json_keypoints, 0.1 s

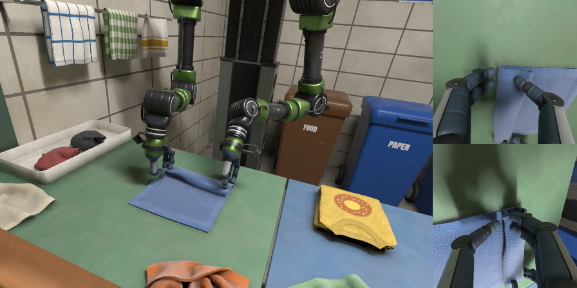R 406 -119 835, -39 0 -92, -92 0 39, 16, tips 0 -17 145, 12 16 146, -12 15 147. L 369 93 830, 13 0 -99, 99 0 13, 30, tips 0 24 145, 12 -23 146, -12 -23 146. Base. Camera 1011 264 1273, -86 -29 -43, -36 93 8
{"right": {"points": [452.4, -118.9, 945.3, 422.5, -119.0, 827.7, 389.7, -118.9, 841.4], "thumb": [0.0, -17.1, 145.3], "index": [11.5, 15.9, 146.5], "middle": [-11.5, 15.3, 146.6]}, "left": {"points": [353.1, 93.1, 949.0, 393.5, 93.2, 833.2, 343.5, 93.1, 826.7], "thumb": [0.0, 24.3, 145.2], "index": [11.5, -23.3, 146.4], "middle": [-11.5, -23.1, 146.4]}, "base": [0.0, 0.0, 0.000]}

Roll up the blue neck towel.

{"right": {"points": [445.5, -118.8, 961.9, 425.8, -118.9, 842.2, 392.2, -118.9, 853.0], "thumb": [0.0, -17.0, 145.3], "index": [11.5, 16.2, 146.3], "middle": [-11.5, 14.8, 146.5]}, "left": {"points": [349.3, 92.7, 941.0, 392.6, 92.6, 826.2, 342.8, 92.5, 818.5], "thumb": [0.0, 24.5, 145.2], "index": [11.5, -23.4, 146.3], "middle": [-11.5, -23.3, 146.4]}, "base": [0.2, 0.0, 0.000]}
